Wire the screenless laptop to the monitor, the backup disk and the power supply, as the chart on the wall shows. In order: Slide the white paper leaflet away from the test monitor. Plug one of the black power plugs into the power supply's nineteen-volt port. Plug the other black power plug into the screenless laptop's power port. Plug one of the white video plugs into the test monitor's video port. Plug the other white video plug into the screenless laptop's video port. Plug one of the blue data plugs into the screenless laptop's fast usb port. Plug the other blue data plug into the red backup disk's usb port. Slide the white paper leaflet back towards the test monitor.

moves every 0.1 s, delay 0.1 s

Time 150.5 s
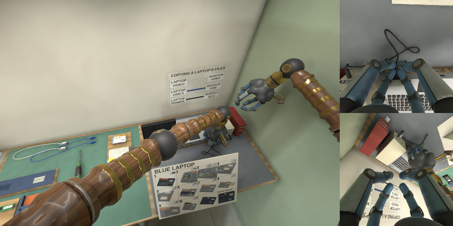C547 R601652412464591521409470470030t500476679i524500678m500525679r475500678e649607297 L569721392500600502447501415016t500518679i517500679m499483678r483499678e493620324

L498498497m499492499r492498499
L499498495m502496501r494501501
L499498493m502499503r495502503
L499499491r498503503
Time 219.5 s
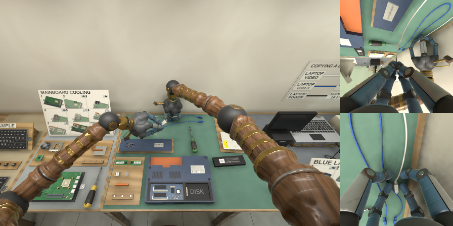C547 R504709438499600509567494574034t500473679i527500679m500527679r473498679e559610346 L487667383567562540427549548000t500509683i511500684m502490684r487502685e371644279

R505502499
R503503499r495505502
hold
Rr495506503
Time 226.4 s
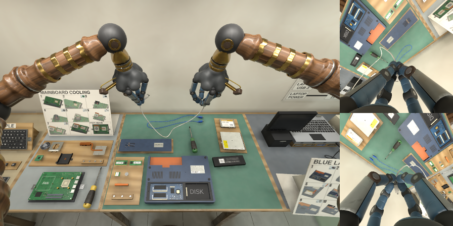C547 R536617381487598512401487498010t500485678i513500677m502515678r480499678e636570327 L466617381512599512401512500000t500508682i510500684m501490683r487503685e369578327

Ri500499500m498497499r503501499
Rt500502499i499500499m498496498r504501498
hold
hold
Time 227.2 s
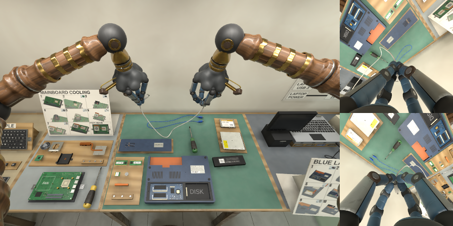C547 R536617381487598512401487498010t500485678i513501677m502514678r480499678e636570327 L466617381512599512401512500000t500508682i510500684m501490683r487503685e369578327

hold
hold
hold
B500499500
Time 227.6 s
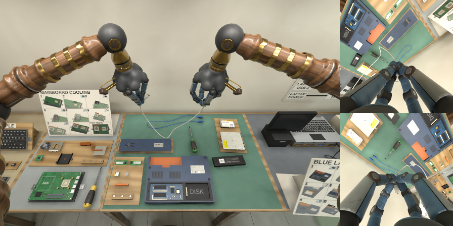C547 R536617381487598512401487498010t500485678i513501677m502514678r480499678e636570327 L466617381512599512401512500000t500509682i510500684m501490683r487503685e369578327

B500493498
B500482495
B501470492
B501460490
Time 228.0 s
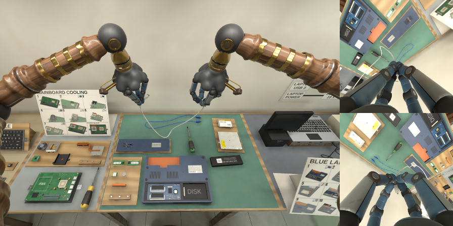C547 R537617381488599512401488498010t500485678i513501677m502514678r480499678e637570327 L467617381513598512401513500000t500509682i510500684m501490683r487503685e370578327

B500451487
B500445485
B501441484
B501439484
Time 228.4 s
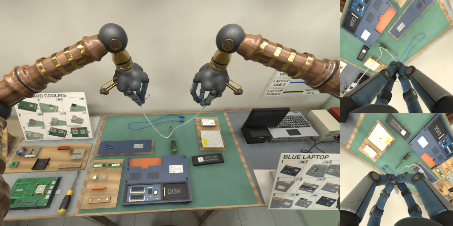C547 R536617381487598512401487498010t500485678i513501677m502514678r480499678e632570327 L467617381512599512401512500000t500509682i510500684m501490683r487503685e365578326

B500440484
B500443485
B501448486
B501454487
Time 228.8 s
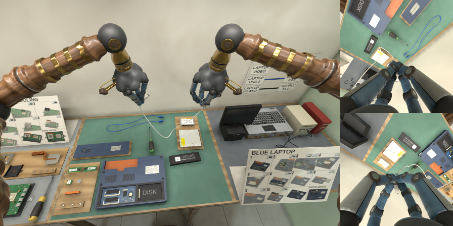C547 R536617381487598512401487498010t500485678i513501677m502514678r480499678e632570327 L466617381512599512401512500000t500509682i510500684m501490683r487503685e365578326

B500463489
B500473493
B500485496
B501493498
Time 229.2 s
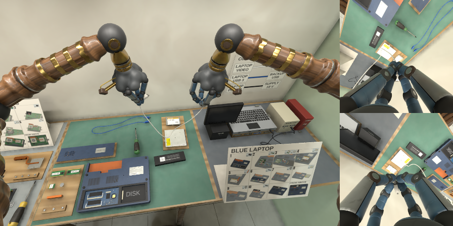C547 R535617381487598512401487498010t500485678i513501677m502514678r480499678e633570327 L465617381511599512401511500000t500509682i510500684m501490683r487503685e366578326

Rt500502499 B502492498
B505482496
B507470493
B509459490
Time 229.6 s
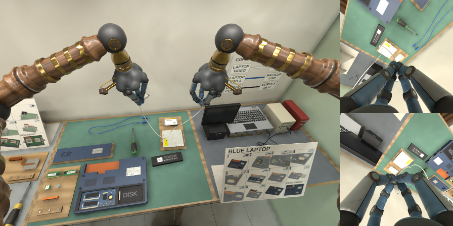C547 R537617382488599512401488498010t500485678i513501677m502514678r480499678e637570327 L467617381513598512401513500000t500509682i510500684m501490683r487503685e370578327

B511450488
B513445486
B514442486
B514440485
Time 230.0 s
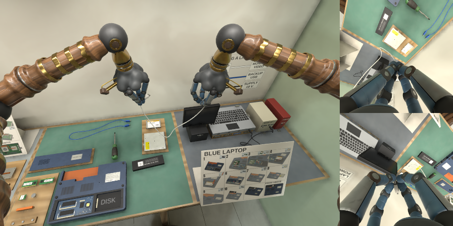C547 R536617381487598512401487499010t500485678i513501677m502514678r480499678e632570326 L467617381512599512401512500000t500509682i510500684m501490683r487503685e365578326

B514441486
B513444486
B511449487
B510456488
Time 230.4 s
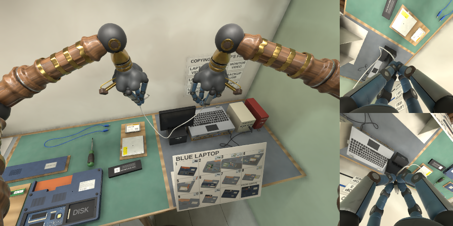C547 R536617381487598512401487498010t500485678i513501677m502514678r480499678e632570326 L466617380512599512401512500000t500509682i510500684m501490684r487503685e365578325

B508464490
B506474493
B503486497
hold
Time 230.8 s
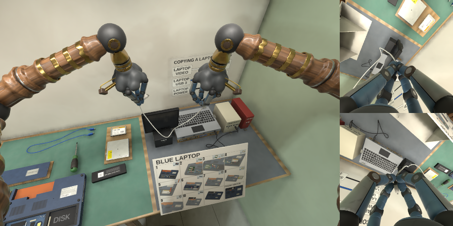C547 R535617381487598512401487498010t500485678i513501677m502514678r480499678e633570326 L465617380511599512401511500000t500509682i510500684m501490684r487503685e366578326

hold
hold
hold
hold
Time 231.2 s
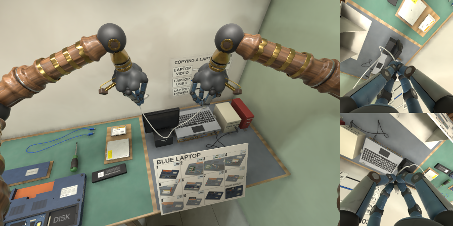C547 R536617381488598512401488498010t500485678i513501677m502514678r480499678e637570327 L466617381512599512401512500000t500509682i510500684m501490684r487503685e370578327

hold
hold
hold
hold
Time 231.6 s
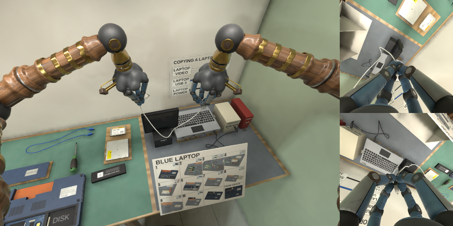C547 R536617381487598512401487498010t500485678i513501677m502514678r480499678e636570327 L466617381512599512401512500000t500509682i510500684m501490684r487503685e369578327

hold
hold
hold
hold
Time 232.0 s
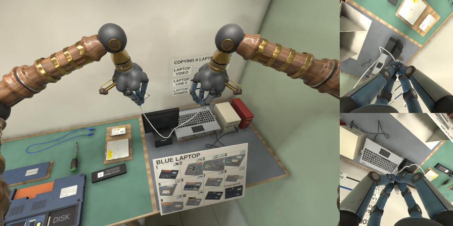C547 R536617381487598512401487498010t500485678i513501677m502514678r480499678e636570327 L466617381512599512401512500000t500509682i510500684m501490684r487503685e369578327

R496502500504493506500 L508512495498491500500
R492504502508485512500 L516526492496481500500
R491505502511483514500 L525539488494471501500t500482491i474500487m499525487r527497486
R492504502511485513500m498496498r505501498 L531548486493465501500t500480489i471500484m499528484r530497483e526525514
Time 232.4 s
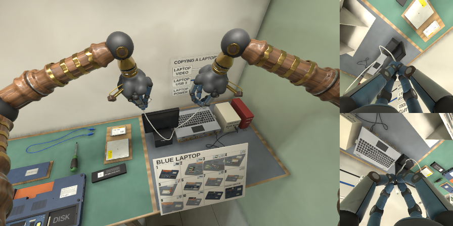C547 R533618382475595516404477483010t500485678i513501677m502514678r480499678e639576324 L471625379510599510403511480000t500509682i510500684m501490684r487503685e372581329

R495502501508490508500t500503499i497499499m498495498 L533552485493464501500t500478488i468500482m499532483r533497481
R498500500i496499498m498494497r506501497 L532552485494466502500t500476486i464500479m499535480r536497478
Ri497499499m498495498r505501498 L531552484496468502500t500474484i461500476m499538477r539497475
Rt500502499i499500499m498497498r504501498 L529552484497471502500t500472482i458500473m499541474r542497472e531533506
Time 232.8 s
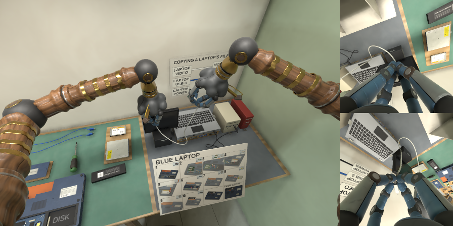C547 R531619383463591521409471470009t500485678i513500677m502514678r480499678e642586318 L485648373503600503426504433000t500508682i510500684m501490683r488503685e384594334

L523551485497478502500t500472483r542497473e524531501
L517550487498485501500e518530496
Rt500501499i499499500m498497499r503501499 L510548488500492500500e510527492
L503546489e503524490
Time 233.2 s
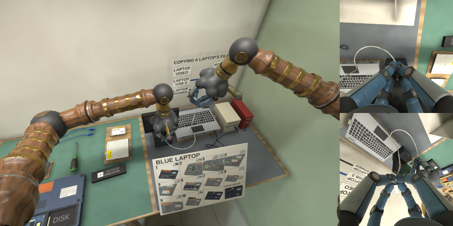C547 R531619383463591521409471470010t500485678i513501677m502514678r480499678e642586318 L494671367500600499449499414000t500508682i510500684m501490683r488503685e395608335

L500541491503500499500
L500536492505501498500
L500532493506501498500
L501530493506500498500
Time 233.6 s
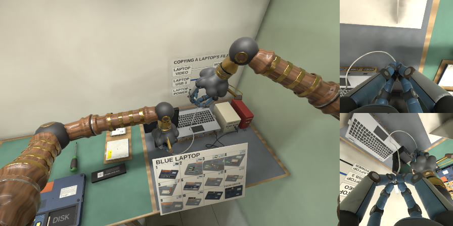C547 R531619383463591521409470470010t500485678i513500677m502514678r480499679e642586318 L495689363501600504450504414000t500508682i510500684m501490683r488503685e395618330

L500524494506500498500e495512489
L500518495505500498500e496507492
L499509498
Lt500478487i467500481m499532481r534497480
